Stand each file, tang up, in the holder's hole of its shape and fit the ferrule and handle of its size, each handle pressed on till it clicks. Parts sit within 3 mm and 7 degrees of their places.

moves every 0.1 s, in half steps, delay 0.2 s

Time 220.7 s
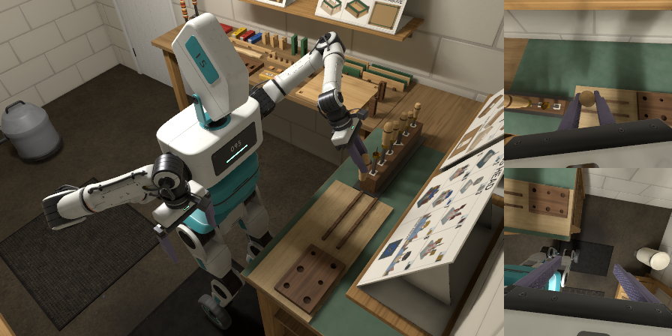C545 R439713394500600500435500424128e368671395 L574732478546586480462499407031e551673566

L561464600503450499500e489510538
L555470591503456499500e491510528
L539490567503466499500
L524508543503478499500
L513510521
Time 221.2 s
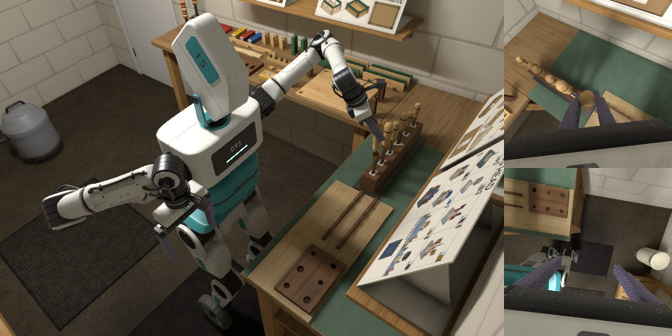C545 R439713394500600500435500424128e368671394 L589724502550587501503499400031e548677576

L506504506
L502500501500500500500
L500500500
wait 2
L500502500
L498506499
L498510499
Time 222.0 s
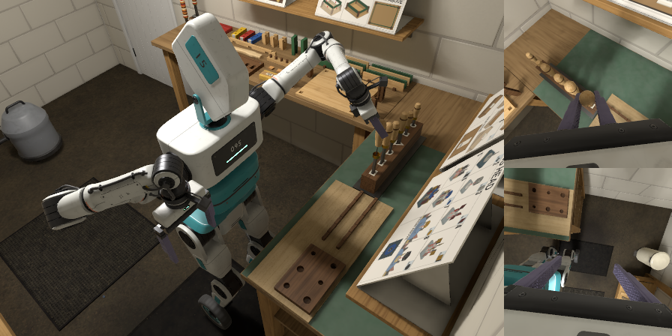C545 R439713394500600500435500424128e368671395 L590726505550586504507500400031e548678576

L500510500
L500510500
L500510500
L500508500
hold
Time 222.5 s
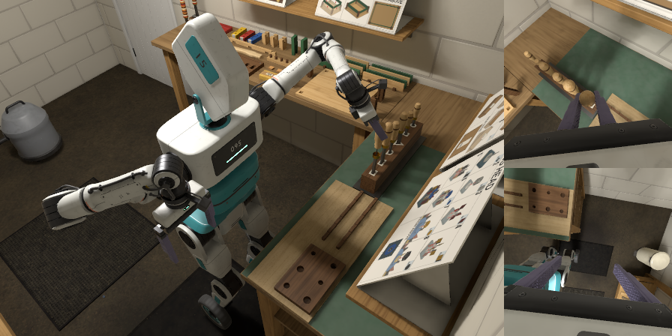C545 R439713394500600500435500424128e368671395 L590728505550586504507500400031e549679576

hold
hold
hold
L500524500
L500546500
L500550500e511528502
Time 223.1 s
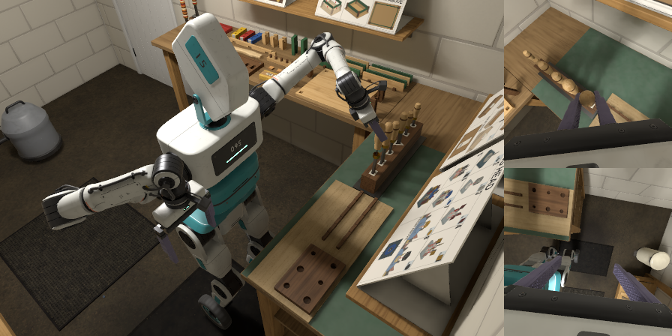C545 R439713394500600500435500424128e368671395 L590731505550586504507500400031e549680577

L500542500e512530501
L499534502e507522500
L500524500
L499522502
L500520500501500503500
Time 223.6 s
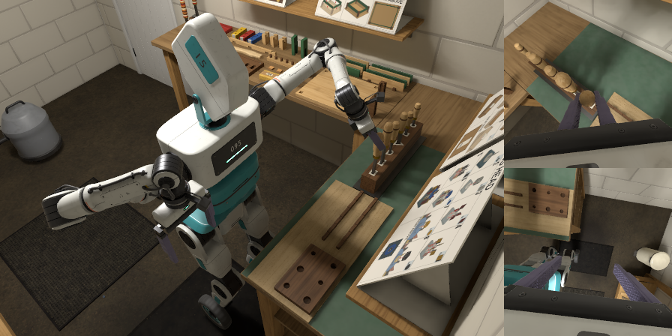C545 R439713394500600500435500424128e368671394 L590740505551586504507500400031e551685577

hold
hold
L502510501
L502502501501500503514
L500500500
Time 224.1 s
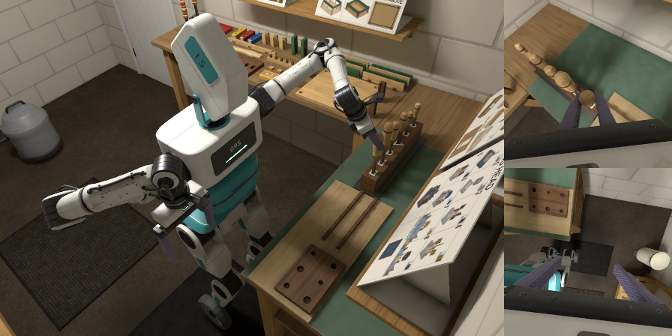C545 R439713394500600500435500424128e368671394 L590740505551586504507501400031e551685577

L500500500499500502500
hold
L500498500
hold
hold
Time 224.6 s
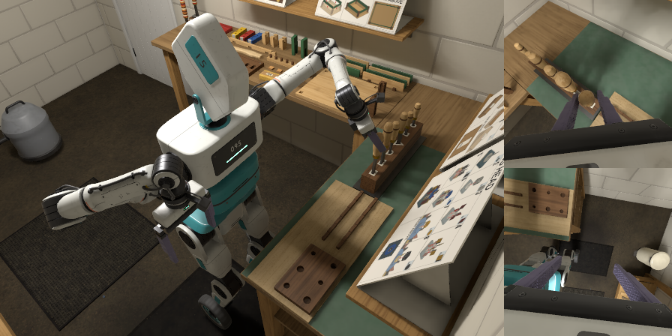C545 R439712394500600500435500424128e368671395 L590740505550586504507501400045e551685577

hold
L488478499
L472452498
L459432497
L452418497
L447410496e484452487
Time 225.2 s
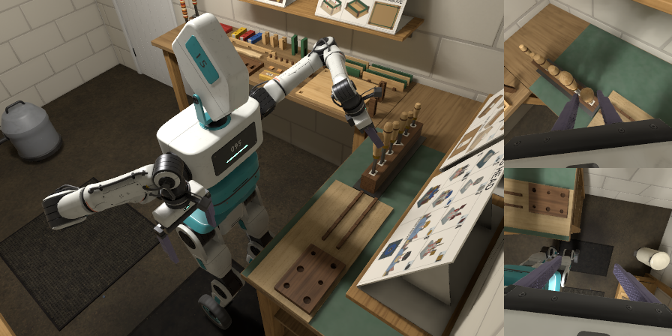C545 R439713394500600500435500424128e369671395 L585731504551586504507500400045e550682576

L446408495e481446485
L447412496e481450482
L452420497e481456482
L462436496e484464484
L472452498e486472488
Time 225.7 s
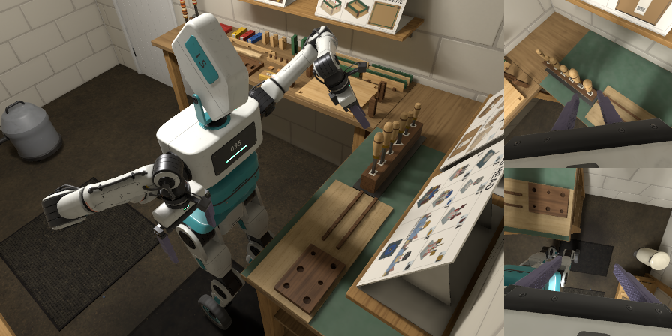C545 R439713394500600500435500424128e368671395 L571707503551586504507500400045e545669572

L486474500
hold
hold
hold
hold
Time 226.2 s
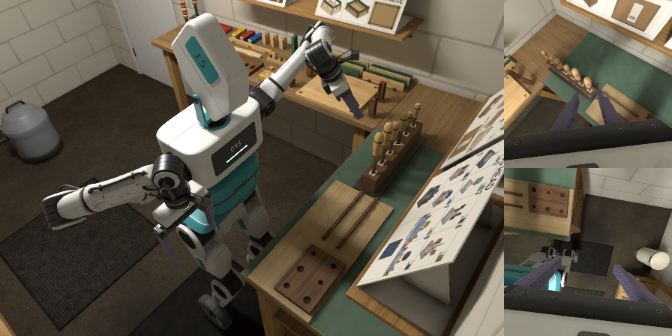C545 R439713394500600500435500424128e369671395 L567700503550586504507500400045e543665571

hold
hold
hold
hold
hold
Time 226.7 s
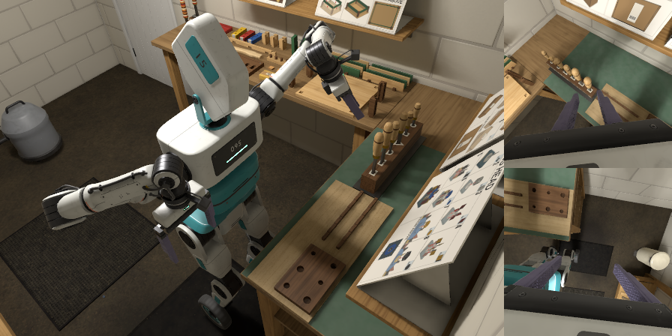C545 R439713394500600500435500424128e368671395 L567700503550586504507501400045e543665571

hold
hold
hold
hold
hold
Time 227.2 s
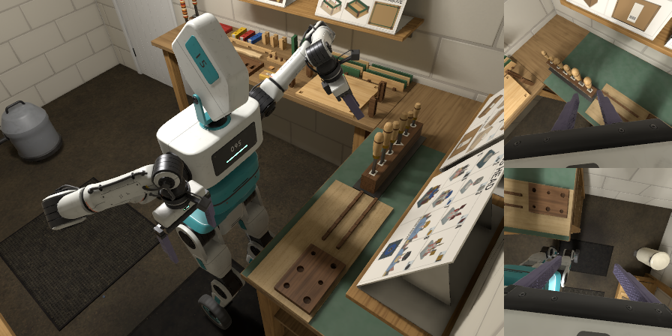C545 R439713394500600500435500424128e368671395 L567700503550586504507501400045e543665571

done
